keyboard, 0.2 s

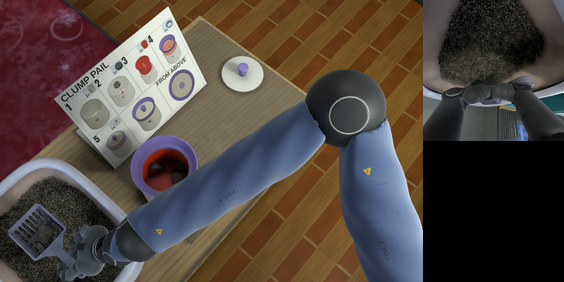R -351 1025 138, -64 77 6, -8 0 -100, 0, tips 0 -3 165, 15 -26 117, -15 32 178. Base. Camera 1173, 0 92 40, 100 0 0

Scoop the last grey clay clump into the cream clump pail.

-
